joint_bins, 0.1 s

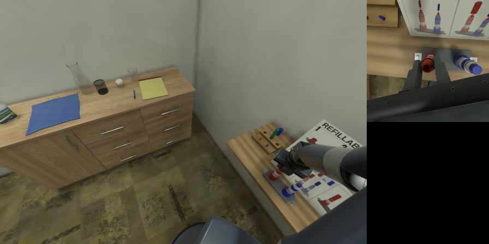R joints -3 29 110 -10 23 -159, 481 7 116, 33 -5 -94, -16 -99 0, 24. Torso joints 549. Base. Camera 4 199 732, 54 38 -75, 58 -81 0

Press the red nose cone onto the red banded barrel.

128 130 128 127 125 129 2 128 128 128 128
